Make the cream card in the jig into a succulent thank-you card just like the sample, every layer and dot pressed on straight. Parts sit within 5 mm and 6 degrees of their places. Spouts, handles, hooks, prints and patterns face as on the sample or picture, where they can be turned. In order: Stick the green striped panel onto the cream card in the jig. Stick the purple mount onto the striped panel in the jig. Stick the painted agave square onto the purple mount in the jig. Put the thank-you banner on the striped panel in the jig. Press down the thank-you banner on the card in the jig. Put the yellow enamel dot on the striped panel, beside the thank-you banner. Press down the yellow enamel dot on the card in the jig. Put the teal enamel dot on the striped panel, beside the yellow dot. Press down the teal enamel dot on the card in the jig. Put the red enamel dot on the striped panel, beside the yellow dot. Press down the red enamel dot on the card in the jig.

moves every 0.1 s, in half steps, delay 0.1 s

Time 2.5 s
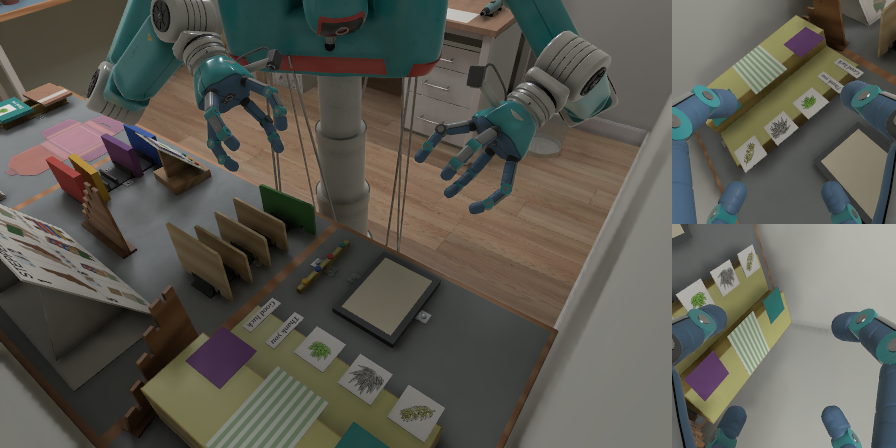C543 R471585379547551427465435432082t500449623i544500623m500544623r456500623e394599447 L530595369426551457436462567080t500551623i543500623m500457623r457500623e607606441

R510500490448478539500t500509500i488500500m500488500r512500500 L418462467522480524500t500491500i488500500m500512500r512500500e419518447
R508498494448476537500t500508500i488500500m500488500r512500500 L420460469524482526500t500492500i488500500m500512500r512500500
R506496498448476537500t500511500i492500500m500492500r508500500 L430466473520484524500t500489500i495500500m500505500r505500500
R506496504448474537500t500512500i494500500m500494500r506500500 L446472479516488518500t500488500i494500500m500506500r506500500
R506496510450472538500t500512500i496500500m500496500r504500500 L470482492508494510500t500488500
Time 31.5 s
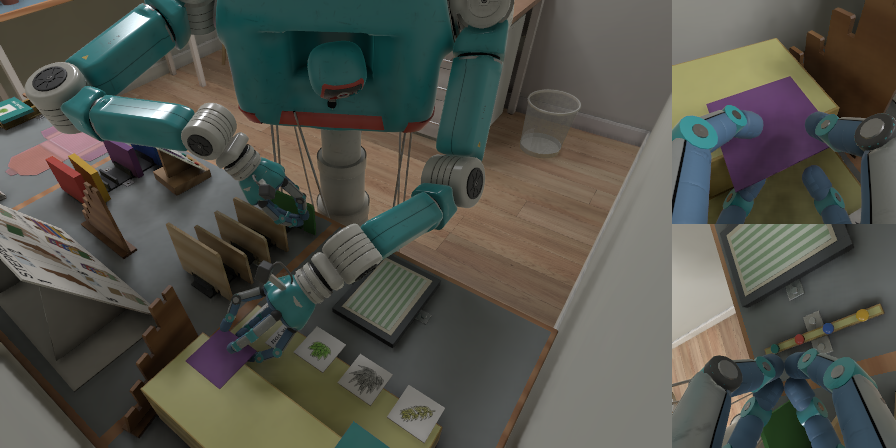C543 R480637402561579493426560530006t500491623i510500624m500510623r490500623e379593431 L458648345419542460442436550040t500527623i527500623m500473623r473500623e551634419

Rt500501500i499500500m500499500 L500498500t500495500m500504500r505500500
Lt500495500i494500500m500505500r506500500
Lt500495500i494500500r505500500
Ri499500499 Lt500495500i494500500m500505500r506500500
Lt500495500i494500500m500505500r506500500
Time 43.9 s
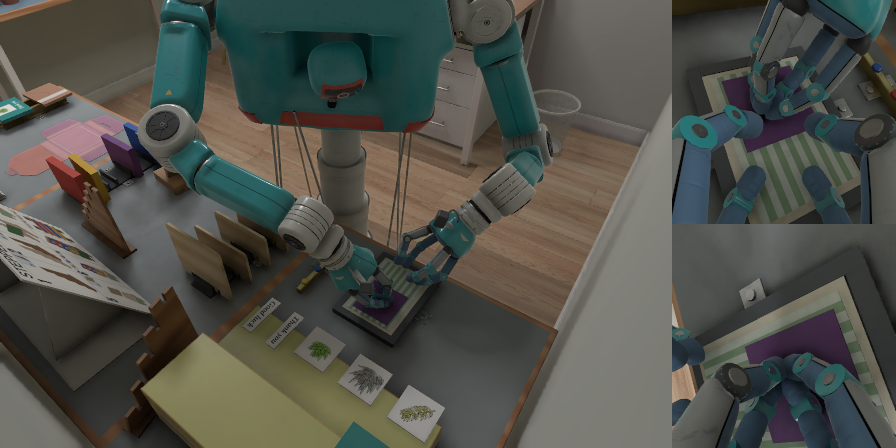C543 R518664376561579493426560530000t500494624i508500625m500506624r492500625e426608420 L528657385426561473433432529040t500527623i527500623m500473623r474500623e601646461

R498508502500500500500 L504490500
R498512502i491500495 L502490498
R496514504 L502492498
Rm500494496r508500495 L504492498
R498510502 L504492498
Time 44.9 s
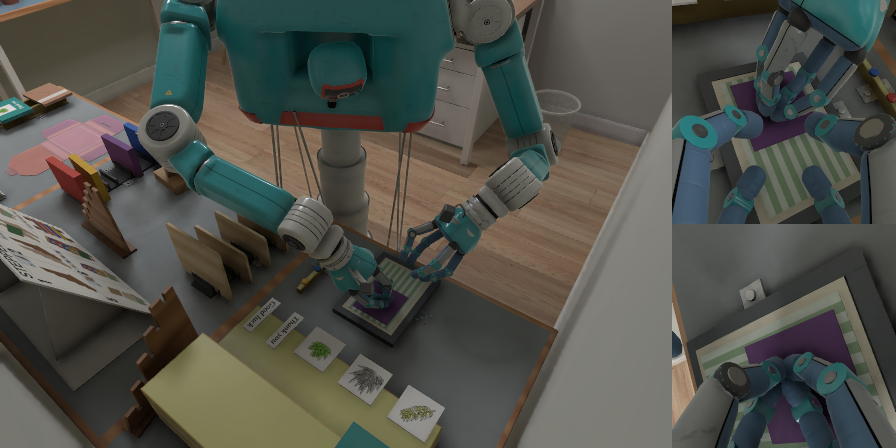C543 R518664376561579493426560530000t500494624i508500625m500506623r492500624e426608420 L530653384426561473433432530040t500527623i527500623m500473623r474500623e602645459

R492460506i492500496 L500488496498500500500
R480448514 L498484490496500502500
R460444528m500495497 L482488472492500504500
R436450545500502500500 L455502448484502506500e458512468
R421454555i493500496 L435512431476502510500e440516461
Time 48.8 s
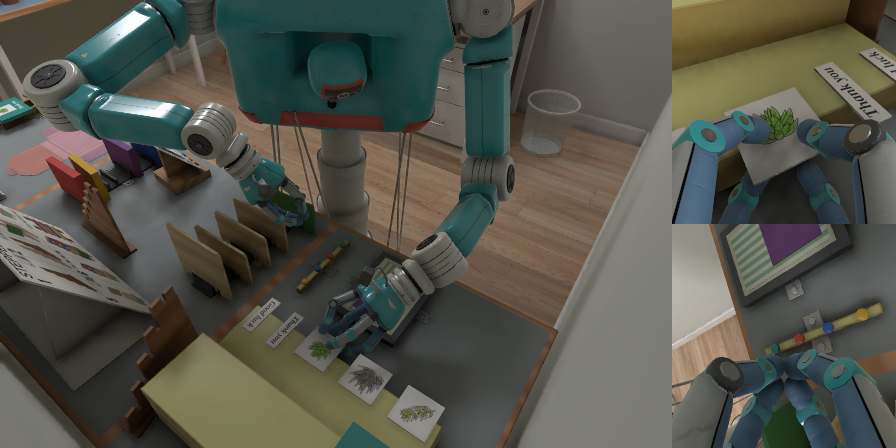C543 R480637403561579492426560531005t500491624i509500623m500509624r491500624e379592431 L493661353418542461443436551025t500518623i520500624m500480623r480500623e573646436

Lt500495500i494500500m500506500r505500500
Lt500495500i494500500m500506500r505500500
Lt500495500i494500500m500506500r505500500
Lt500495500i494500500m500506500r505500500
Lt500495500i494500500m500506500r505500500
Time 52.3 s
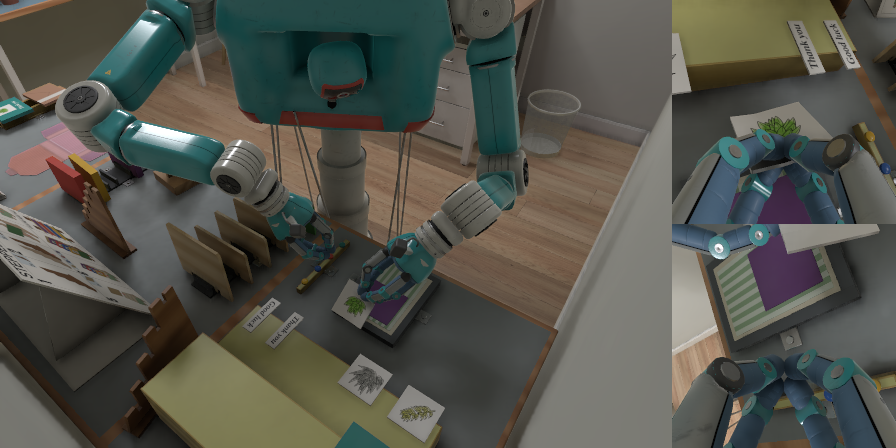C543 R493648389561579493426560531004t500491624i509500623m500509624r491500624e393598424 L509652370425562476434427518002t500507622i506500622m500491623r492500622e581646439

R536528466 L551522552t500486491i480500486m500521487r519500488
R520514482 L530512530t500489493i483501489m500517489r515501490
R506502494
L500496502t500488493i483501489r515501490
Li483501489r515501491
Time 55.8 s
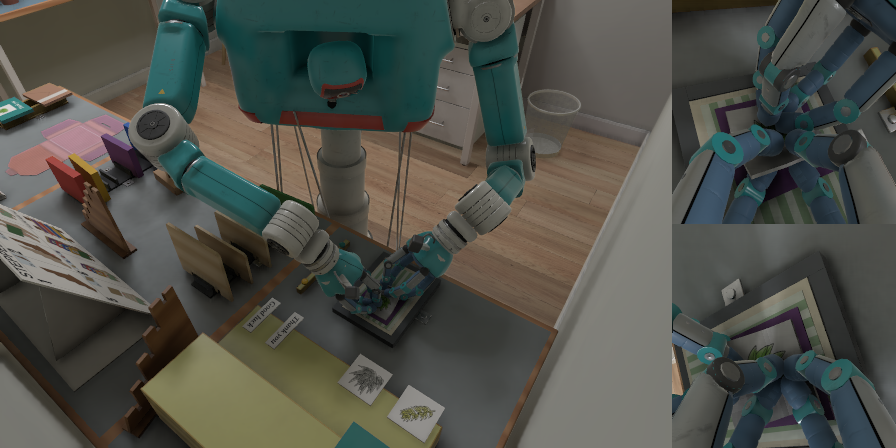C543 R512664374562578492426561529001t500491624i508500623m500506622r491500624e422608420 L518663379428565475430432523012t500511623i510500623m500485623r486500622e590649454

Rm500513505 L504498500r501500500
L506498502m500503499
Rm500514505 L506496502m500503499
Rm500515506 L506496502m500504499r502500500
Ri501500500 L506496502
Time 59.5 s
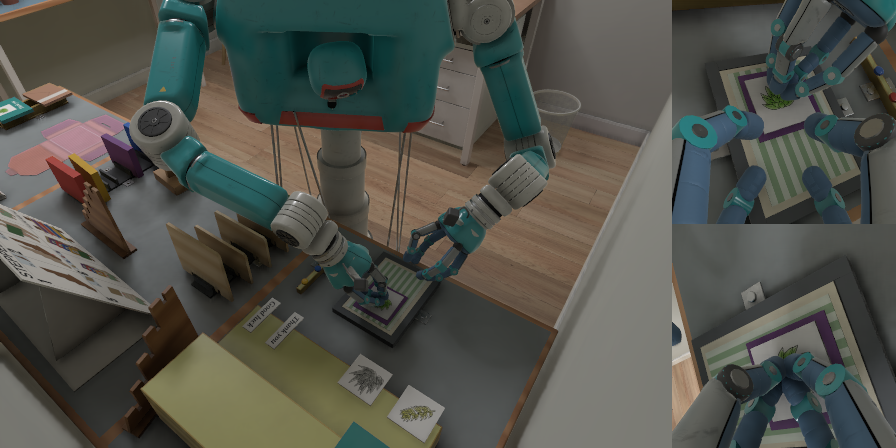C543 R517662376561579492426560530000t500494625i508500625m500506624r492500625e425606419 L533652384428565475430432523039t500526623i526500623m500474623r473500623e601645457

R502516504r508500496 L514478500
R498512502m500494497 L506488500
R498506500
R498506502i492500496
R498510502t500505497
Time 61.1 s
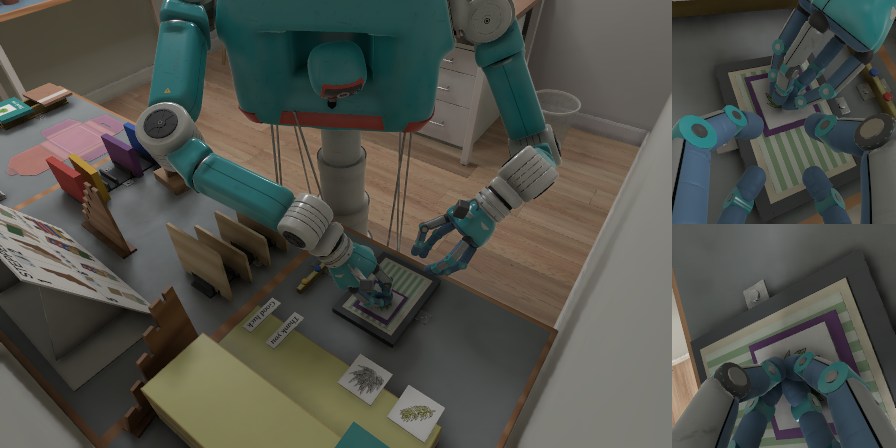C543 R518662376561579492426560530000t500494624i508500624m500506624r492500625e425606419 L535649383428565475430432523039t500526623i526500623m500474623r473500623e602644456

R458446528
R436450545
R421456557i493500496
R417458559
R419456559t500505497
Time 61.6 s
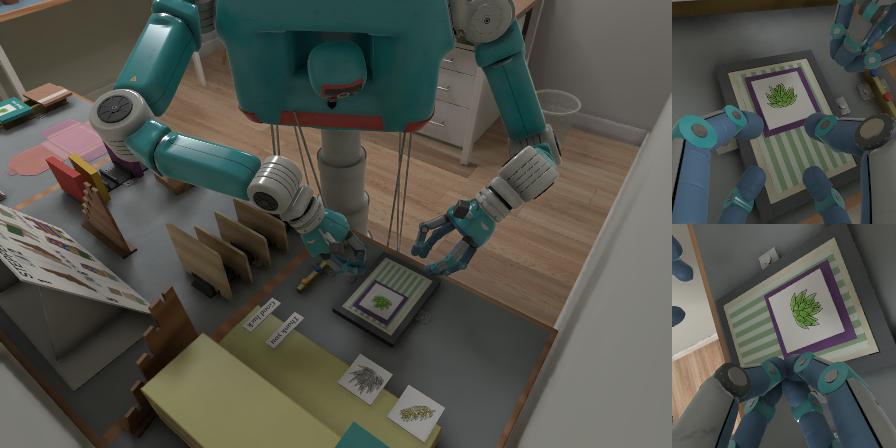C543 R502648387561579492426560530000t500494624i508500624m500506623r492500625e400598421 L535649383428565475430432523039t500526623i526500623m500474623r473500623e602644456

R419454559
R423458555
R434464549r507500496
R454474536
R480488518
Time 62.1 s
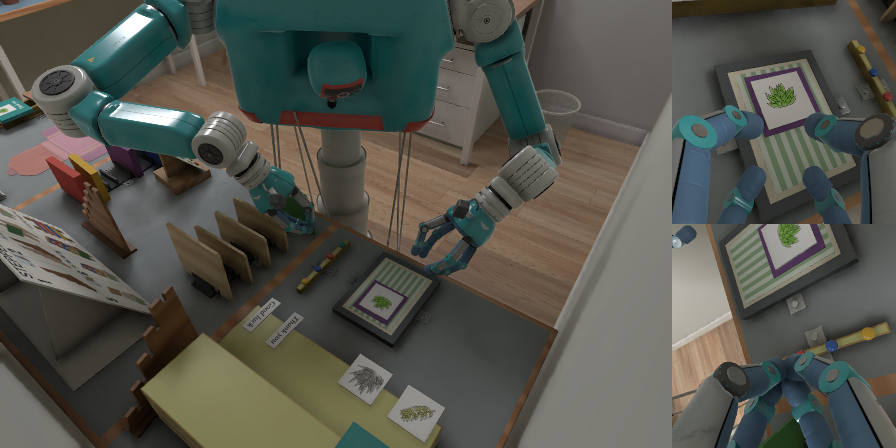C543 R482639401561579492426560530000t500494624i508500624m500506623r492500625e382593430 L535649384428565475430432523039t500526623i526500623m500474623r473500623e602644456

Rr507500496
R502498500500500500500m500495497
Ri493500496
hold
Rt500505497m500495497
hold
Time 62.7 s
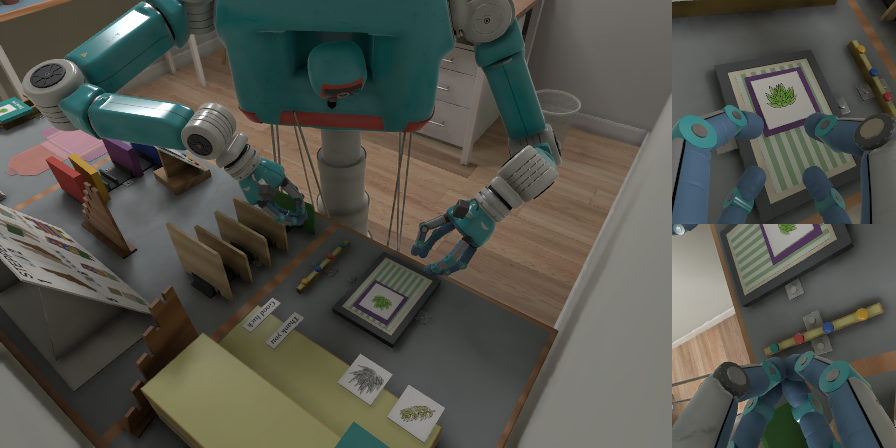C543 R480638403561579492426560530000t500494624i508500624m500506623r492500624e379592431 L535649384428565475430432523039t500526623i526500623m500474623r473500623e602644456

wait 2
L502498502 B500500504
B500500515
Ri494500496 B500500531
L502496504 B500501547
R502498500 B500502557
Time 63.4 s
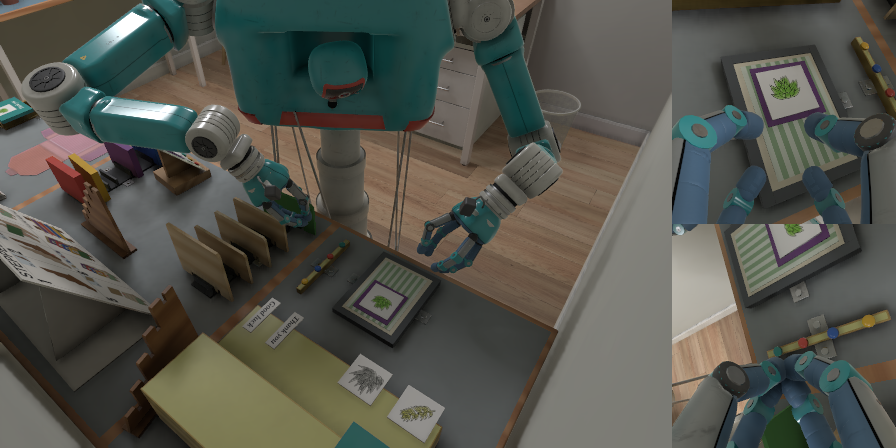C543 R483637402561579495425560526000t500494623i508500624m500506623r492500624e381592426 L539649385430565472429432520039t500526623i526500623m500474623r473500623e603644461

Rm500496497 B500503566
Rt500504497 B500505570
Rr506500496 L500498502 B500507567
Ri494500497 B501509562
B501511552
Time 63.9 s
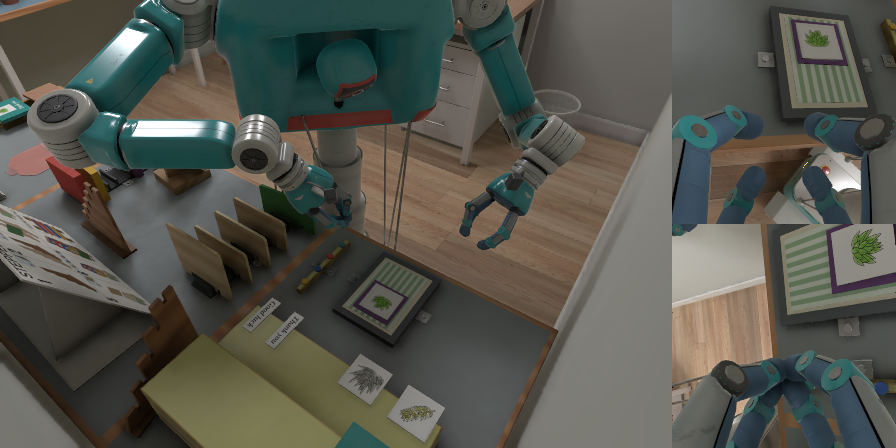C543 R502637401561579510421560508000t500494623i508500623m500506622r492500624e397592400 L560649398438565456427432503039t500526623i526500623m500474623r473500623e605644487

B500512539
B500514523
B500515511
R498496502 L498498500
hold
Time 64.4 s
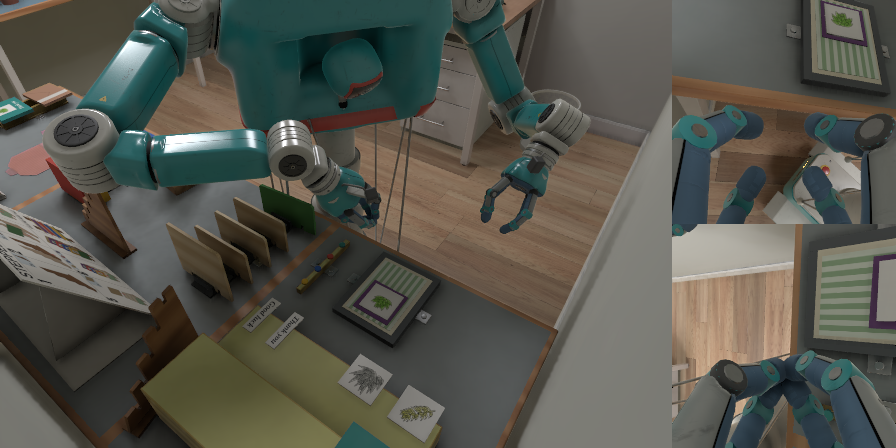C543 R512638401559579517420560498000t500494623i508500623m500506622r492500623e408592387 L570649406444565449427432493039t500526623i526500623m500474623r473500623e603644500

hold
R500498500
hold
hold
Ri497500498r503500498 B500500500
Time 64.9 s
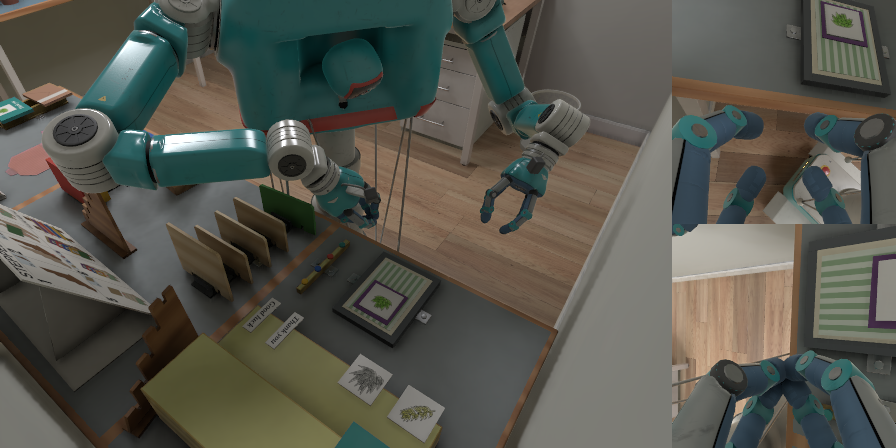C543 R512637401559579517420560498000t500494623i508500623m500506622r492500623e408592387 L570649406444565449427432493039t500526623i526500623m500474623r473500623e603644500

Rt500500499i506500502m500501500r501500499
Rt500480506i521500506m500520506r480500506
Rt500456507i560500502m500543507r440500502
Rt500440501i579500486m500559503r419500488
Rt500453496i563500484m500552496r431500480
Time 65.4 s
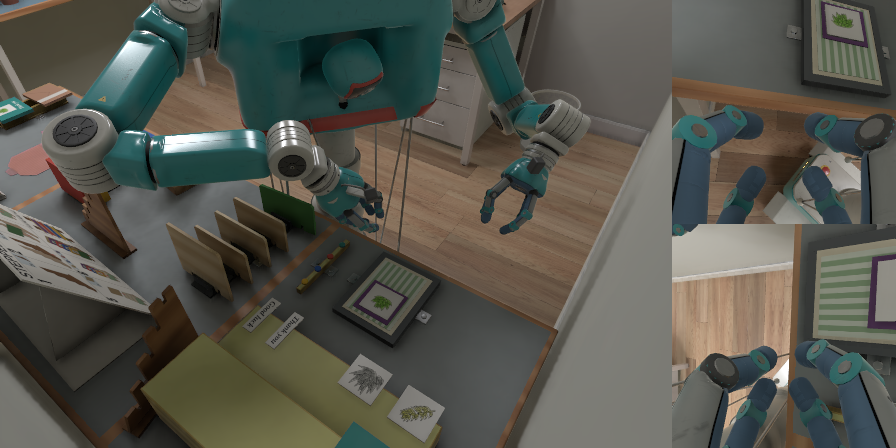C543 R512637401559579517420560498051t500466630i542500631m500530629r460500631e408592387 L570649406444565449427432493039t500526623i526500623m500474623r473500623e603644499

Rt500471493m500534492r461500481
Rt500487495i515500490m500516494r484500488
Ri509500493
Rt500498499i507500494m500502499r495500495
R496498498500502502500t500510500m500491500
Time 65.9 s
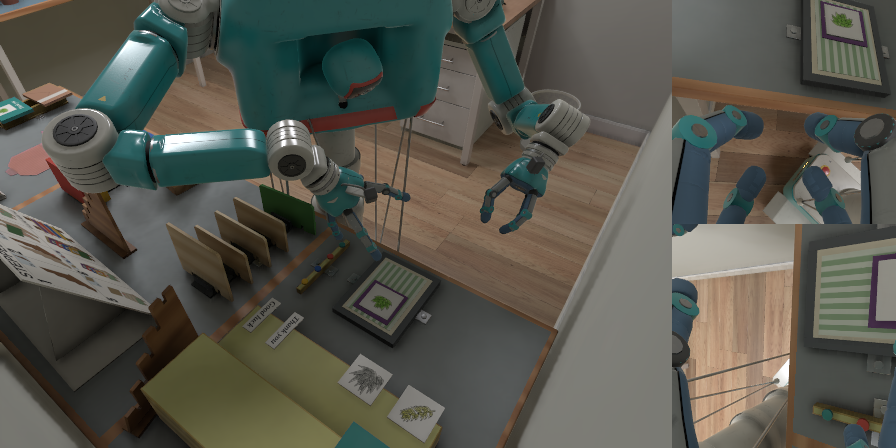C543 R512637401559579517420560498126t500426623i592500612m500573623r408500612e408592387 L570649406444565449427432493039t500526623i526500623m500474623r473500623e603644500

R490500490500506506500t500513500m500488500
R486504484500508508500t500512500
R482506480500510510500t500509500m500491499
R480506478500512512500t500507500i501500499m500490499
R478506476500514514500t500506500m500489500
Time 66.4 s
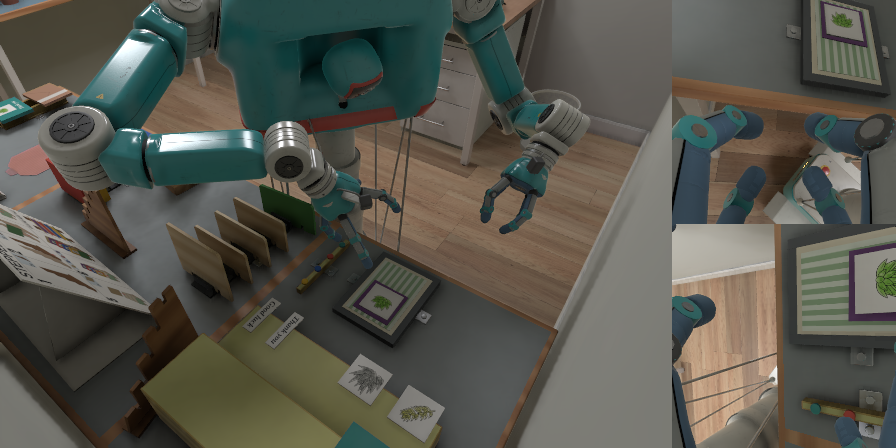C543 R508639397555583514416555503105t500441623i595500610m500559623r407500612e407590387 L570649406444565449427432493039t500526623i526500623m500474623r473500623e603644500

R476506474498516514500t500505500m500488500r496500497
R476506474498516514500t500506500m500488499
R476506474500514514500t500507500m500488497
R476508474500514516500t500507500m500488493
R476508474500514516500t500507500m500486489
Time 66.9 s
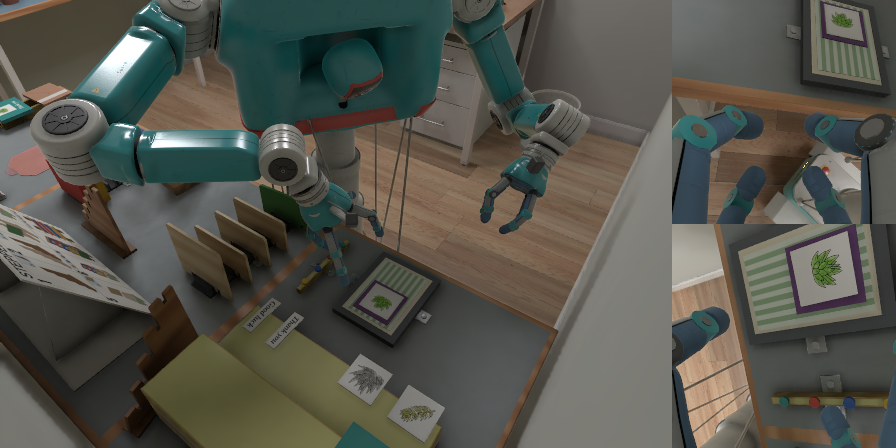C543 R502642389544589506411543515078t500451623i594500610m500542621r404500609e406587387 L570649406444565449427432493039t500526623i526500623m500474623r473500623e603644500

R476506474500514514500t500507498m500488491
R476506474500516514500t500508495m500489494
R476508474500516514500t500510492m500490498
R476508474498514514500t500512490m500494500
R476506472498514514500t500512492m500495500
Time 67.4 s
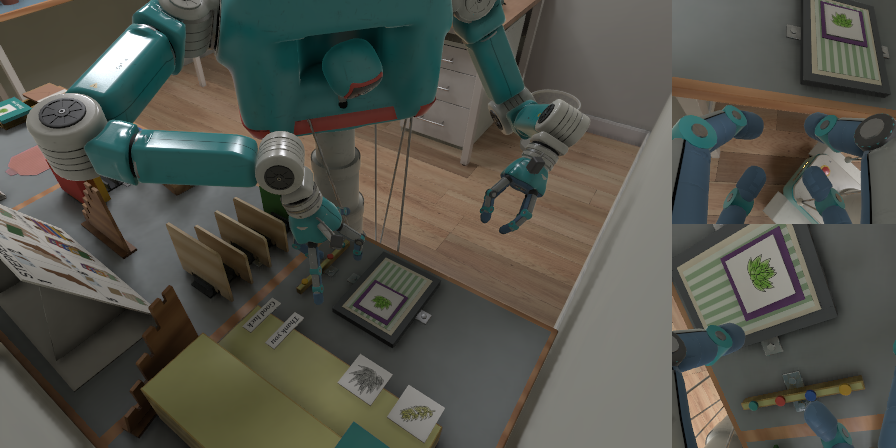C543 R496644382534594501409532527051t500462619i594500610m500526611r404500609e406585387 L570649406444565449427432493039t500526623i526500623m500474623r473500623e603644500

R478506472500514514500t500509496
R476508474500514516500t500506498
R476508476500514516500t500505500
R478506474500514514500t500502500
R478506474500516514500t500503500i502500498
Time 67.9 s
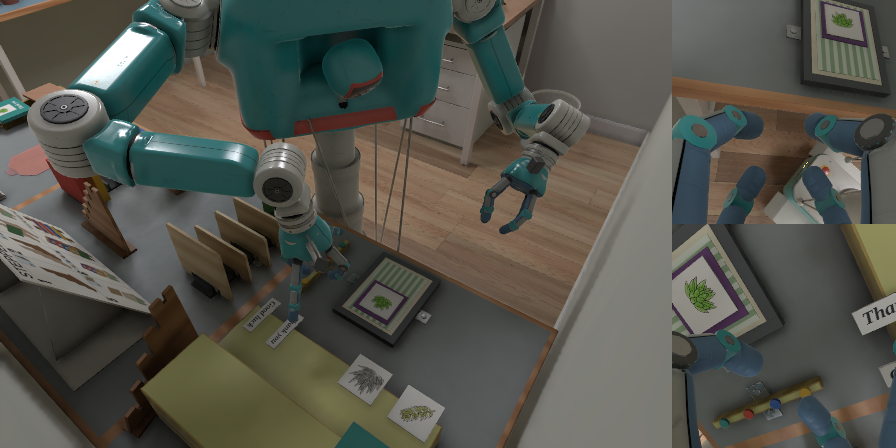C543 R489647374520598497410519540032t500475611i594500610m500521611r404500609e408583386 L570649406444565449427432493039t500526623i526500623m500474623r473500623e603644500

R476506474498516514500
R476508474498514514500
R476508474500514514500
R478506476500514514500i503500497
R480504478500512512500
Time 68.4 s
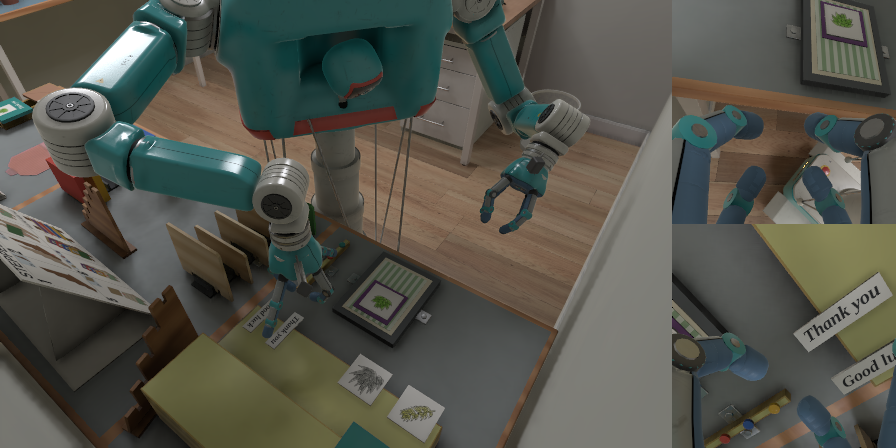C543 R483650366506600495415508552029t500478611i594500610m500521611r404500609e410583385 L570649406444565449427432493039t500526623i526500623m500474623r473500623e603644500

R482504480500510510500
R484504484500510510500
R490502490
R496498496498502502500
hold
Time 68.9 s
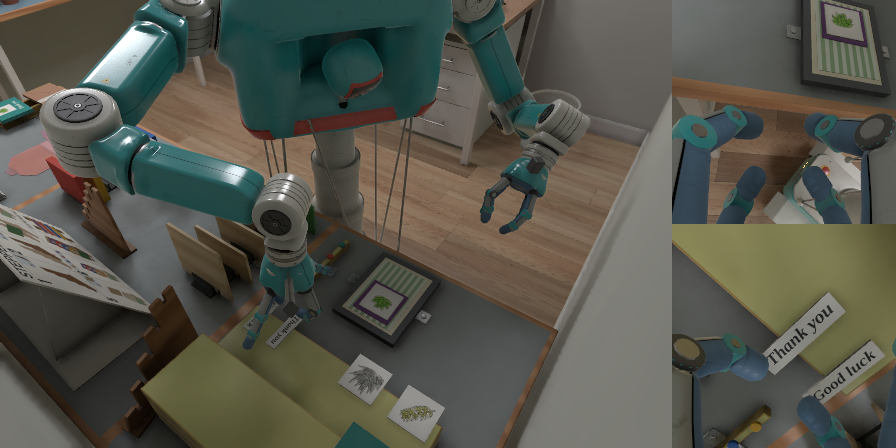C543 R478652361496600495420500560029t500479611i594500610m500521611r404500609e413582384 L570649406444565449427432493039t500526623i526500623m500474623r473500623e603644500

R500498502
hold
hold
R500524502502500500500
R500550502
R498550502
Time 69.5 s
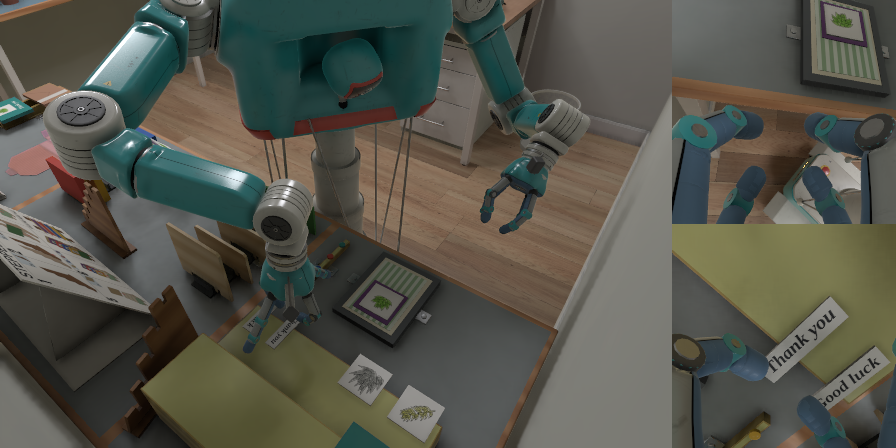C543 R478656361496600495420500560029t500479611i594500610m500521611r404500609e413584385 L570649406444565449427432493039t500526623i526500623m500474623r473500623e603644500

R498534500
R500518502
hold
hold
hold
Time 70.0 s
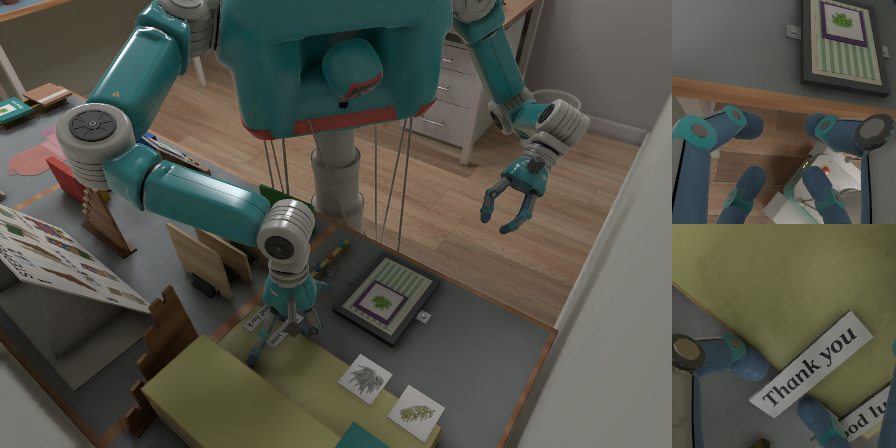C543 R478663361496600495420500560029t500479611i594500610m500521611r404500609e414588385 L570649406444565449427432493039t500526623i526500623m500474623r473500623e603644500

Rt500505500i502500498m500495500
hold
Rm500495500
Rt500504500m500495500
Rt500500499i502500498m500498499
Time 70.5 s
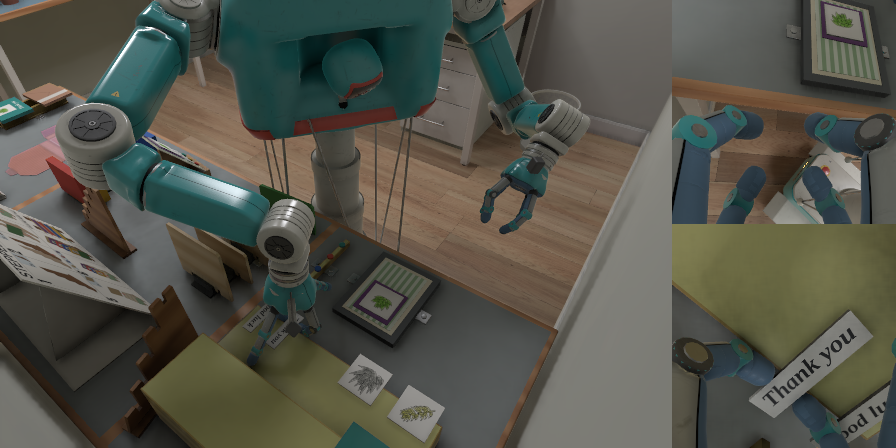C543 R478663361496600495420500560020t500483611i594500611m500517611r404500609e414588385 L570649406444565449427432493039t500526623i526500623m500474623r473500623e603644500

Rt500502498i500500499m500495497r502500502
Rt500502498i498500502m500495496r505500504
Rt500503499i496500503m500494497
Rt500503499i496500503m500495498r505500504
Rr505500504
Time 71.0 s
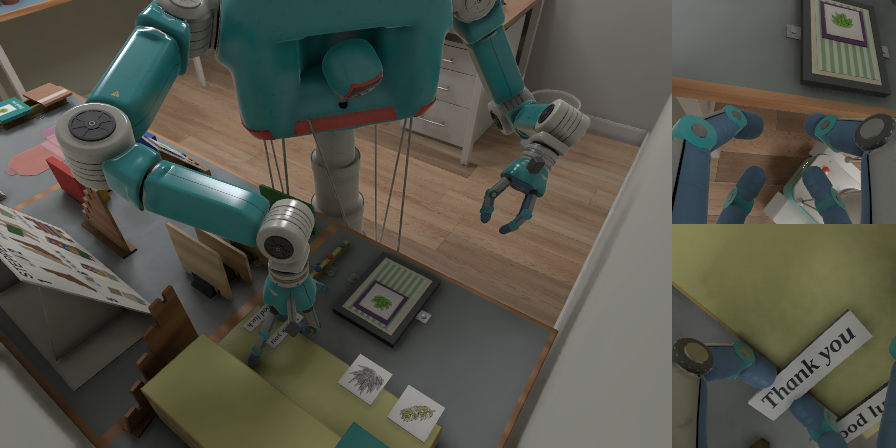C543 R478663361496600495420500560016t500485610i590500614m500514610r408500612e414588385 L570649406444565449427432493039t500526623i526500623m500474623r473500623e603644500

Ri496500503r505500504
R500496502i495500503r506500504
R500492502
R500490500
R500488500t500503498i495500503m500495497r503500502
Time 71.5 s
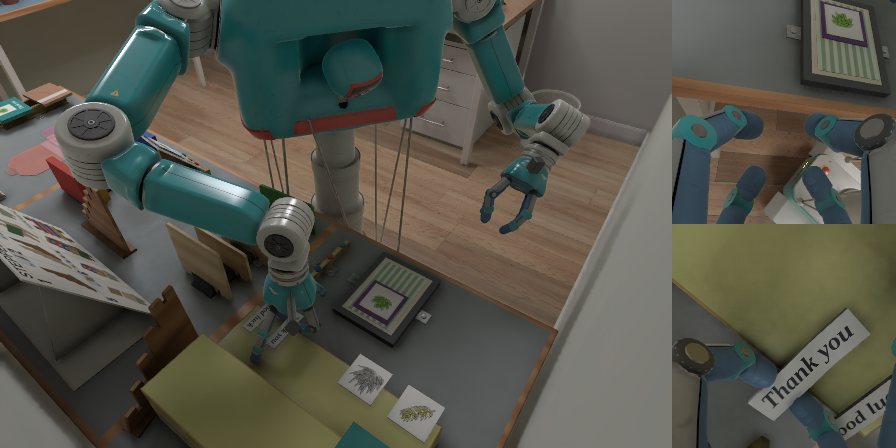C543 R478662361496600495420500560016t500485611i585500617m500514611r416500617e414588385 L570649406444565449427432493039t500526623i526500623m500474623r473500623e603644500

R500486500i495500503r504500502
R500484502
R506476506
R520464516i497500501r502500501
R540462528500508500500e526482492
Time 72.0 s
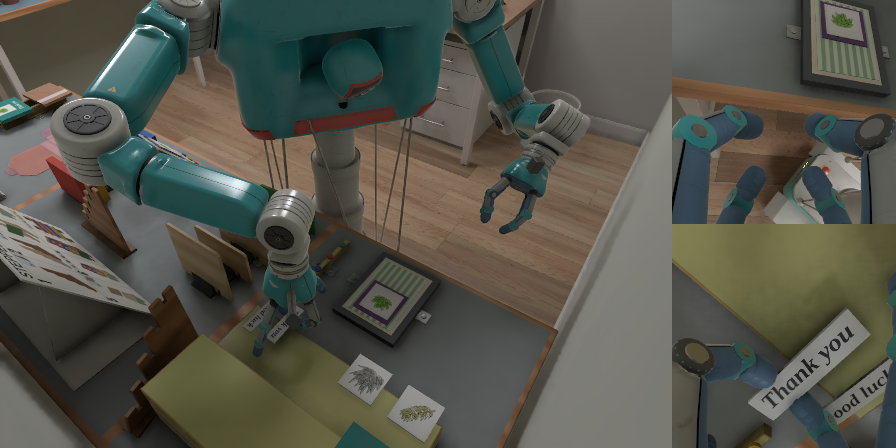C543 R479657362496600495420500560016t500485610i581500619m500514611r420500620e414586385 L570649406444565449427432493039t500526623i526500623m500474623r473500623e603644500

R560472541500522500500e548488490
R570486541500538500500
R568502535500554498500
R564512529498564498500
R562516529498568498500
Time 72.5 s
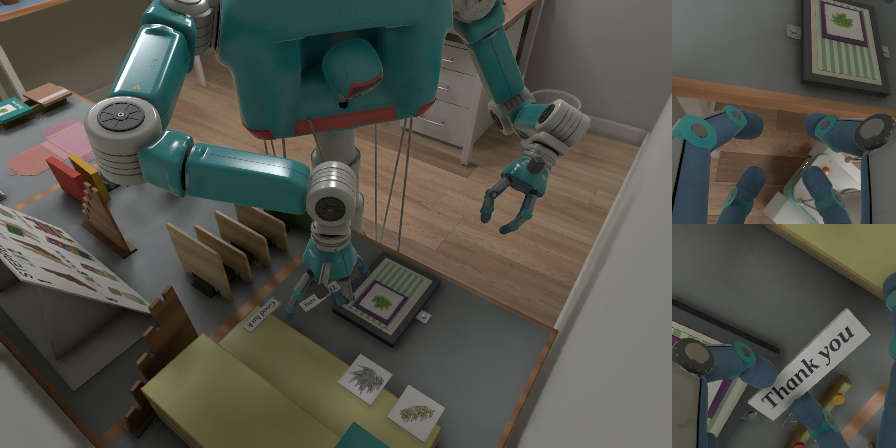C543 R496654371496600497445500583016t500485610i579500620m500514611r421500620e426585383 L570649406444565449427432493039t500526623i526500623m500474623r473500623e603644500

R562516529498568498500
R562516527498566496500
R564516527498566496500
R562514527498568498500
R562516529498568498500
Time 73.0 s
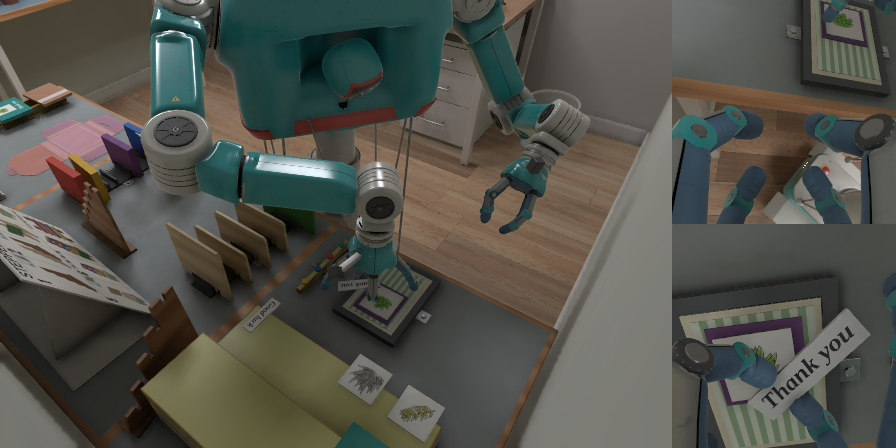C543 R515659379497600499512501599016t500485610i579500620m500514611r421500620e445593387 L570649406444565449427432493039t500526623i526500623m500474623r473500623e603644500

R562516529498566496500
R558514527500562496500
R548510520500552496500
R532506514498534498500
R512502508498516500500
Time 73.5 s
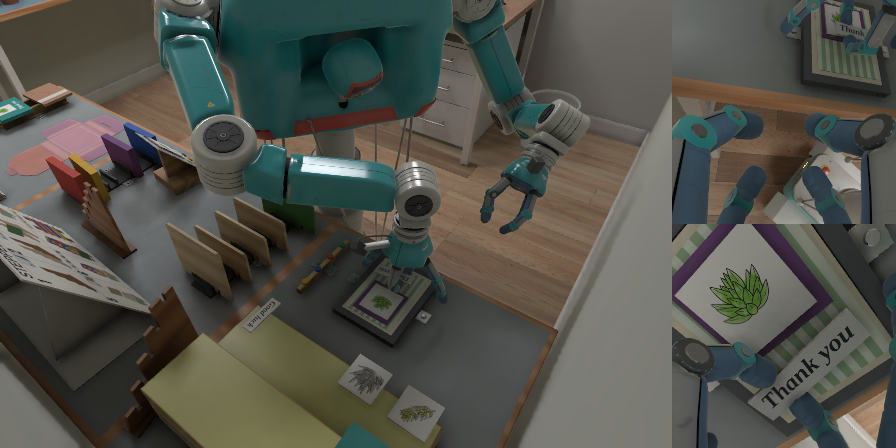C543 R528663385500600501557500582016t500485610i579500620m500514611r421500620e456598391 L570649406444565449427432493039t500526623i526500623m500474623r473500623e603644500

R502498502
hold
hold
R498512502t500503499i501500500m500496498r499500500
R498524502t500502499i503500499m500497499r498500499
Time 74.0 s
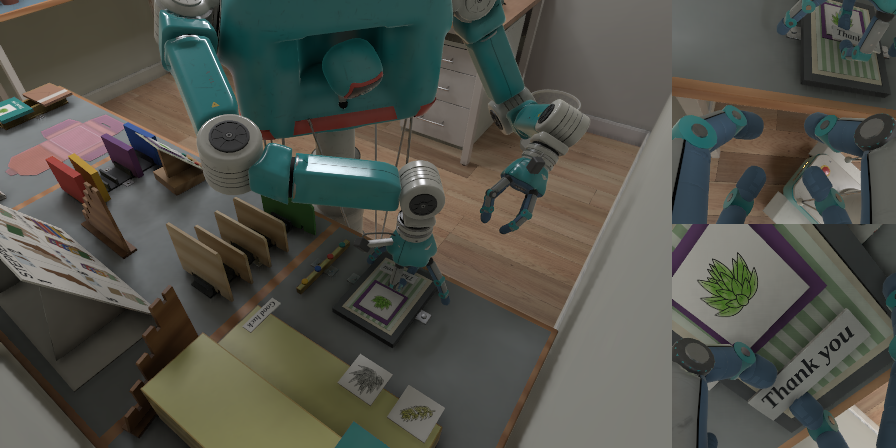C543 R529664386500600500560500580016t500485610i579500620m500514611r421500620e458598392 L570649406444565449427432493039t500526623i526500623m500474623r473500623e603644500

R500526502i504500498r497500498
R500518500i505500497r496500497
R500508500i505500497m500497499r495500497
R498502502i504500498r495500497
Rt500501499i504500498r496500498
